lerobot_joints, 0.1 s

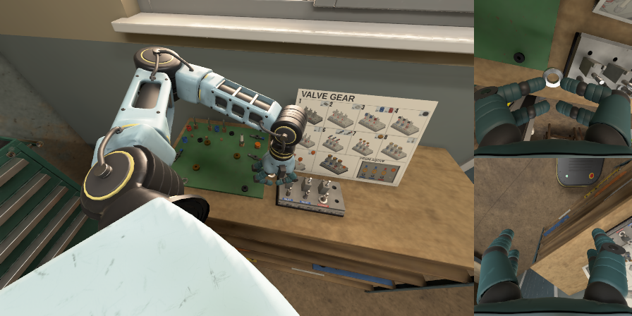R joints -5 135 23 118 -44 80 125, 376 -262 304, 0 0 -100, 0 100 0, 112, tips 19 -66 131, 19 66 131, -19 66 131, -19 -66 131. L joints 105 64 -113 129 -91 79 27, 369 217 103, -1 1 -100, 79 -61 -1, 17, tips 19 16 109, 19 -17 109, -19 -12 107, -19 12 107. Torso joints 689. Base. Head 51 50. Camera 101 60 564, 40 50 -77, 78 -63 0
{"right_j1.pos": -5.3, "right_j2.pos": 135.1, "right_j3.pos": 22.6, "right_j4.pos": 117.8, "right_j5.pos": -44.0, "right_j6.pos": 80.5, "right_j7.pos": 125.3, "right_grip.pos": 100, "right_thumb_x.pos": 18.6, "right_thumb_y.pos": -65.8, "right_thumb_z.pos": 131.2, "right_index_x.pos": 18.6, "right_index_y.pos": 65.7, "right_index_z.pos": 131.2, "right_middle_x.pos": -18.6, "right_middle_y.pos": 65.7, "right_middle_z.pos": 131.2, "right_ring_x.pos": -18.6, "right_ring_y.pos": -65.7, "right_ring_z.pos": 131.2, "left_j1.pos": 105.4, "left_j2.pos": 63.8, "left_j3.pos": -113.1, "left_j4.pos": 129.2, "left_j5.pos": -90.6, "left_j6.pos": 79.3, "left_j7.pos": 26.7, "left_grip.pos": 15, "left_thumb_x.pos": 18.6, "left_thumb_y.pos": 16.2, "left_thumb_z.pos": 108.9, "left_index_x.pos": 18.6, "left_index_y.pos": -16.6, "left_index_z.pos": 108.9, "left_middle_x.pos": -18.6, "left_middle_y.pos": -11.9, "left_middle_z.pos": 106.8, "left_ring_x.pos": -18.6, "left_ring_y.pos": 11.9, "left_ring_z.pos": 106.8, "t1.pos": 688.6, "forward.pos": 0.0, "left.pos": 0.0, "turn_left.pos": 0.0, "pan.pos": 50.9, "tilt.pos": 50.1}

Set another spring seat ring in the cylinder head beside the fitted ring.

{"right_j1.pos": -5.2, "right_j2.pos": 135.1, "right_j3.pos": 22.6, "right_j4.pos": 117.7, "right_j5.pos": -43.9, "right_j6.pos": 80.6, "right_j7.pos": 125.2, "right_grip.pos": 100, "right_thumb_x.pos": 18.6, "right_thumb_y.pos": -65.8, "right_thumb_z.pos": 131.2, "right_index_x.pos": 18.6, "right_index_y.pos": 65.7, "right_index_z.pos": 131.2, "right_middle_x.pos": -18.6, "right_middle_y.pos": 65.7, "right_middle_z.pos": 131.2, "right_ring_x.pos": -18.6, "right_ring_y.pos": -65.7, "right_ring_z.pos": 131.2, "left_j1.pos": 105.0, "left_j2.pos": 45.8, "left_j3.pos": -107.6, "left_j4.pos": 116.8, "left_j5.pos": -83.6, "left_j6.pos": 79.4, "left_j7.pos": 31.1, "left_grip.pos": 2, "left_thumb_x.pos": 18.6, "left_thumb_y.pos": 13.2, "left_thumb_z.pos": 106.9, "left_index_x.pos": 18.6, "left_index_y.pos": -11.4, "left_index_z.pos": 105.7, "left_middle_x.pos": -18.6, "left_middle_y.pos": -11.9, "left_middle_z.pos": 106.9, "left_ring_x.pos": -18.6, "left_ring_y.pos": 11.9, "left_ring_z.pos": 106.5, "t1.pos": 688.0, "forward.pos": 0.0, "left.pos": -0.1, "turn_left.pos": 0.0, "pan.pos": 50.9, "tilt.pos": 50.1}
